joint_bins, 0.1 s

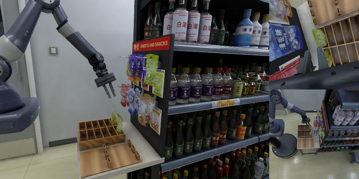R joints -13 39 95 -37 35 -46, 552 34 981, 34 -28 -90, -94 -1 -35, 18. Torso joints 583. Camera 370 -758 1203, 37 90 -22, 93 -37 3

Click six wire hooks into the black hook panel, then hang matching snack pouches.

128 138 124 121 123 136 42 128
